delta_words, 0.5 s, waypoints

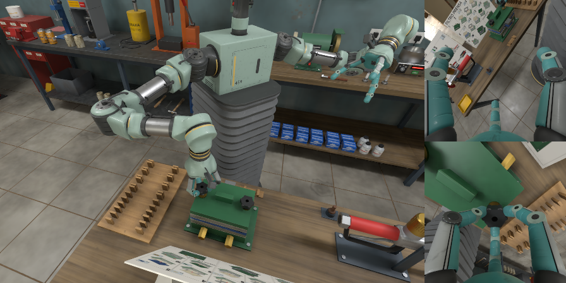R -34 584 442, 0 100 0, -99 0 12, 31, tips 0 -24 146, 21 11 146, -20 11 146. L 501 344 696, -61 61 -51, -64 0 77, 142, tips 0 82 147, 71 -41 147, -71 -41 147. Base. Camera 747, 0 66 75, 100 0 0

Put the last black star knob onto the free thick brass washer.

R right 1 down 5 close 15t500517492i482488491m517488490 L tipaway 0 B500500500
